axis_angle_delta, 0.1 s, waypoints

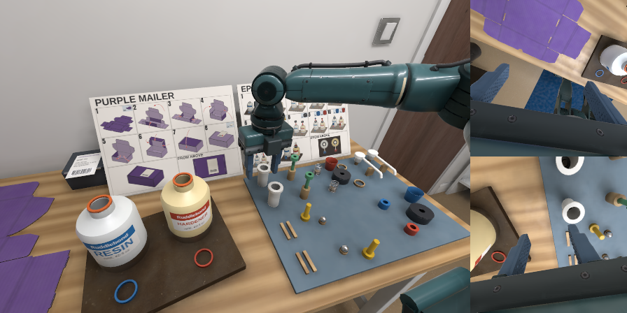R 467 -218 151, 0 0 -100, 0 -100 0, 56. L 412 442 423, 0 0 -100, 16 -99 0, 110. Base. Head -19 36. Camera 112 -28 489, 76 -26 -59, -32 -95 0

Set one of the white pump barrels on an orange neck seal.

right position: 0.0 -3.2 -2.2; rotation: 0.00 0.00 -1.00 1.5
left position: 0.0 0.0 0.0; rotation: -0.99 0.03 -0.15 0.3
base: 0.0 0.0 0.0
head: 0.1 0.0
